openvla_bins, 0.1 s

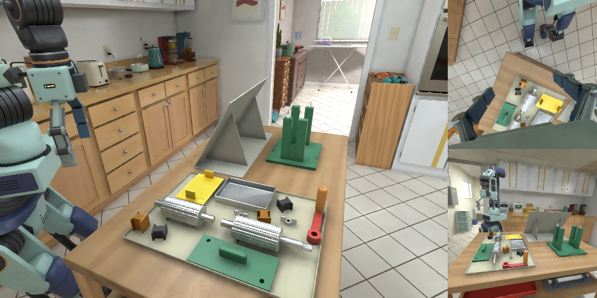R -323 2 573, 3 90 44, -27 -42 87, 138. Base. Camera 487, -3 -90 -44

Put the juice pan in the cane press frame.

128 128 128 128 128 128 255 130 132 126
